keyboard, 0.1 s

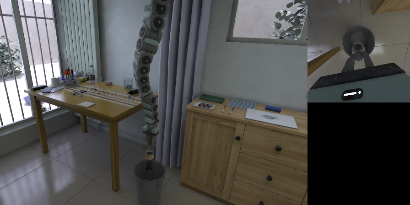R 2 807 1278, 0 100 0, 92 0 -39, 30. Base. Camera 1333, 1 34 94, 100 -4 0

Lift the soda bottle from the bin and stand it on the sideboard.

> r9 x30
